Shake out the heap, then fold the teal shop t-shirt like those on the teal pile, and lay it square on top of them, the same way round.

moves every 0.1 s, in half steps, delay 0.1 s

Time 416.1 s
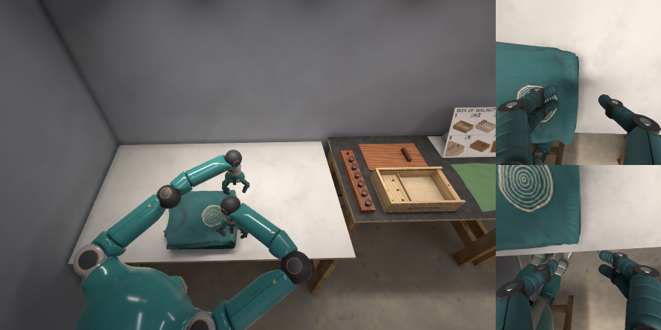C549 R481754368500600500600500500061t500461645i512539646m488538646e532692310 L481754425500600500600500500060t500539645i512462647m488462647e420705383

B471468500
B470466500
B468464500
B467463500
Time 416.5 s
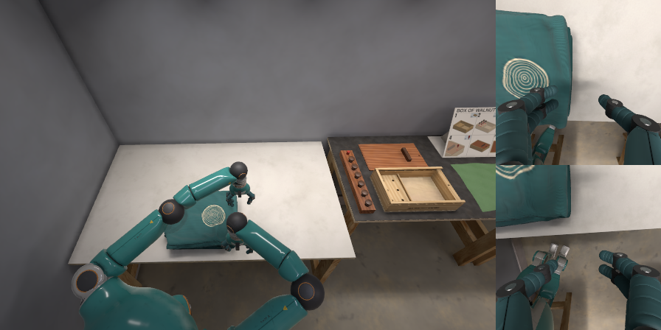C549 R488754350500600500600500500061t500461645i512539646m488538646e539692292 L488754407500600500600500500060t500539645i512462647m488462647e426705365

B466462500
B466462500
B467463500
B468464501
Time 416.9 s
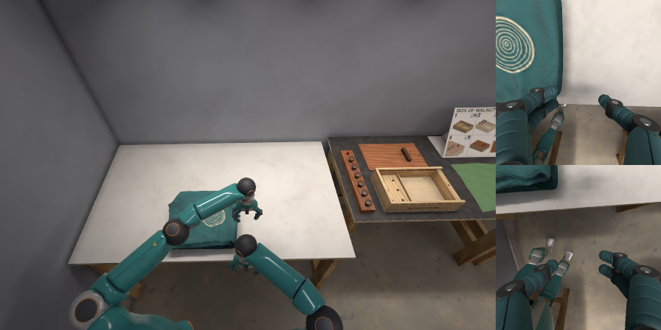C549 R495754329500600500600500500061t500461645i512539646m488538646e546692271 L495754387500600500600500500060t500539645i512462647m488462647e434705344

B470467501
B472469500
B475472500
B478475500
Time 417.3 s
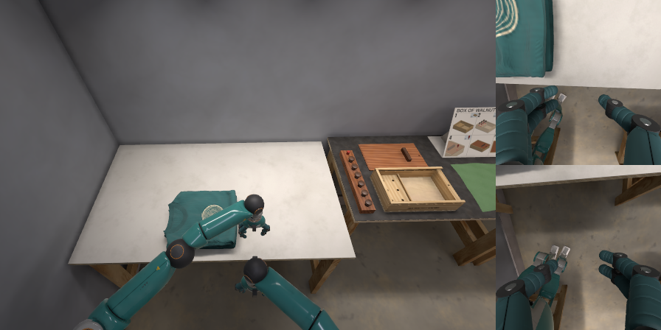C549 R502754311500600500600500500061t500461645i512539646m488538646e553692254 L502754369500600500600500500060t500539645i512462647m488462647e440705327

B482479500
B485483500
B489488500
B493493500
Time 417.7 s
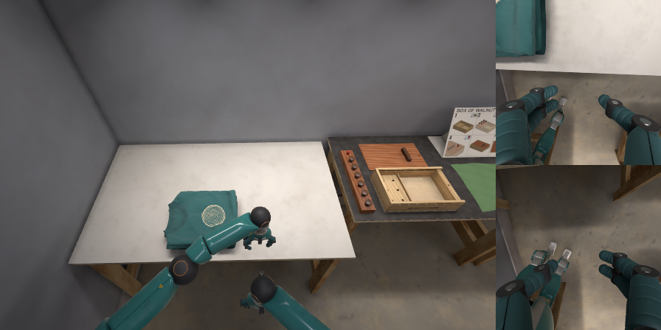C549 R506754300500600500600500500061t500461645i512539646m488538646e556692245 L506754358500600500600500500060t500539645i512462647m488462647e444705318

hold
hold
hold
hold
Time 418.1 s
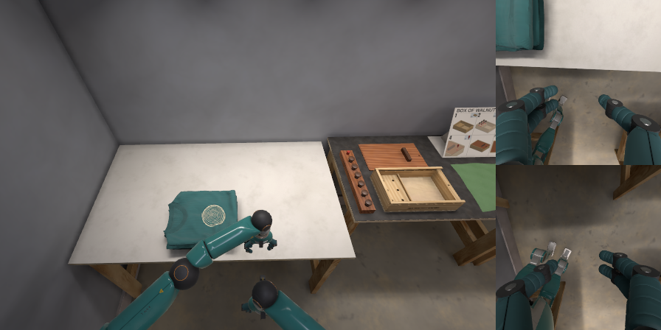C549 R506754299500600500600500500061t500461645i512539646m488538646e556692244 L506754357500600500600500500060t500539645i512462647m488462647e444705317

hold
hold
hold
hold
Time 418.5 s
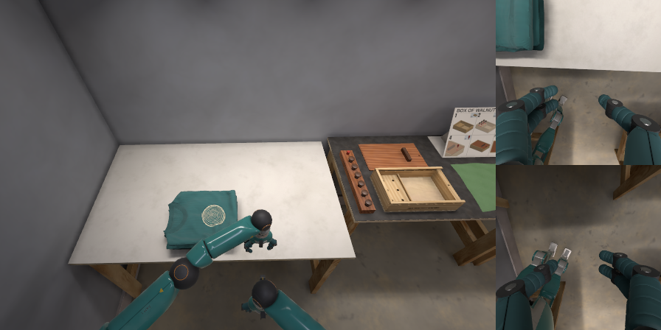C549 R506754299500600500600500500061t500461645i512539646m488538646e556692244 L506754357500600500600500500060t500539645i512462647m488462647e444705317

hold
hold
hold
hold
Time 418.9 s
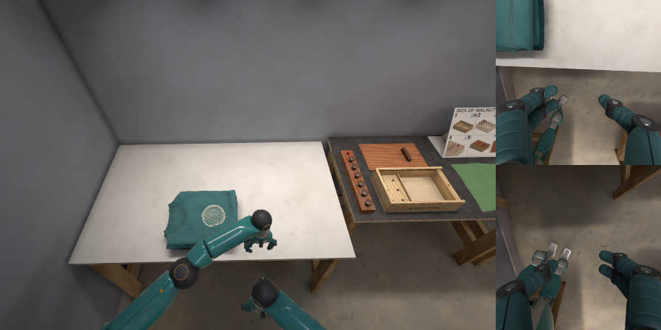C549 R506754299500600500600500500061t500461645i512539646m488538646e556692244 L506754357500600500600500500060t500539645i512462647m488462647e444705317

hold
hold
hold
hold
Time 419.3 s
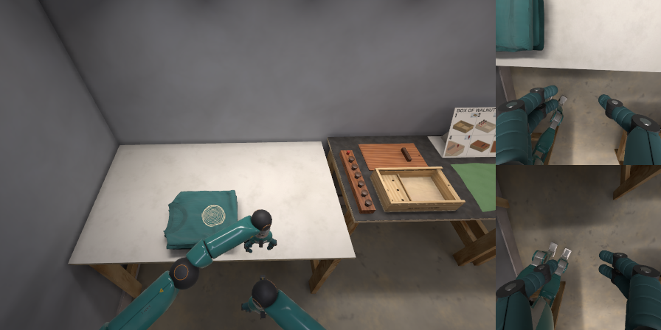C549 R506754299500600500600500500061t500461645i512539646m488538646e556692244 L506754357500600500600500500060t500539645i512462647m488462647e444705317

done
